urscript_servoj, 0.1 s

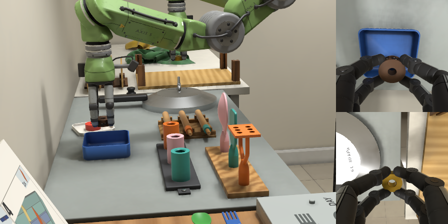R joints -3 -31 85 55 127 139 -160, 453 -181 930, 0 0 -100, 34 -94 0, 3, tips 19 -9 146, 18 10 145, -18 10 146, -18 -10 145. L joints 32 10 33 66 126 141 24, 481 448 886, 0 0 -100, -35 94 0, 21, tips 19 19 146, 18 -18 146, -18 -19 146, -18 19 146. Torso joints 748. Base. Camera -9 1637 1236, 26 -93 -26, -97 -26 -4
servoj([-0.0452, -0.5465, 1.4849, 0.9537, 2.2154, 2.4204, -2.7965]) # right
rq_move(249) # right
set_thumb([0.019, -0.009, 0.146]) # right
set_index([0.018, 0.010, 0.145]) # right
set_middle([-0.018, 0.010, 0.146]) # right
set_ring([-0.018, -0.010, 0.145]) # right
servoj([0.5603, 0.1777, 0.5754, 1.1575, 2.1912, 2.4572, 0.4131]) # left
rq_move(212) # left
set_thumb([0.019, 0.019, 0.146]) # left
set_index([0.018, -0.018, 0.146]) # left
set_middle([-0.018, -0.019, 0.146]) # left
set_ring([-0.018, 0.019, 0.146]) # left
set_torso([0.748])
set_base([0.000, 0.000, 0.0000])

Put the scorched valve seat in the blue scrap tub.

rq_move(255) # right
set_thumb([0.017, -0.001, 0.142]) # right
set_index([0.021, -0.001, 0.140]) # right
set_middle([-0.015, -0.001, 0.141]) # right
set_ring([-0.015, 0.000, 0.141]) # right
servoj([0.5580, 0.1661, 0.5719, 1.1681, 2.1936, 2.4492, 0.4202]) # left
rq_move(243) # left
set_thumb([0.018, 0.013, 0.144]) # left
set_index([0.019, -0.009, 0.143]) # left
set_middle([-0.017, -0.010, 0.144]) # left
set_ring([-0.017, 0.009, 0.143]) # left
set_base([0.000, 0.000, 0.0001])
